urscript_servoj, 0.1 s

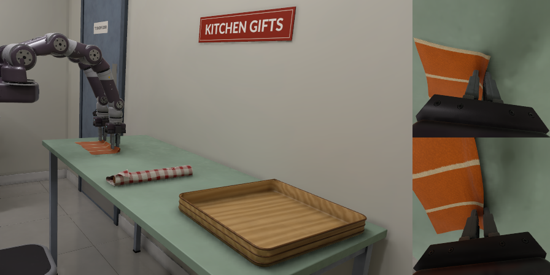R joints -11 65 23 66 -1 25 101, 508 -104 26, 1 0 -100, 100 0 1, 15. L joints -12 67 19 69 -1 25 -78, 508 98 27, 1 0 -100, 100 -1 1, 15. Torso joints 840. Base. Camera -131 -1811 444, 57 80 -18, 82 -57 8
servoj([-0.1905, 1.1361, 0.4026, 1.1585, -0.0088, 0.4333, 1.7713]) # right
rq_move(215) # right
servoj([-0.2032, 1.1694, 0.3296, 1.2043, -0.0100, 0.4276, -1.3654]) # left
rq_move(215) # left
set_torso([0.840])
set_base([0.000, 0.000, 0.0000])

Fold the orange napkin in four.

servoj([-0.1896, 1.1450, 0.3950, 1.1471, -0.0076, 0.4449, 1.7694]) # right
rq_move(174) # right
servoj([-0.2027, 1.1767, 0.3236, 1.1942, -0.0092, 0.4378, -1.3666]) # left
rq_move(174) # left
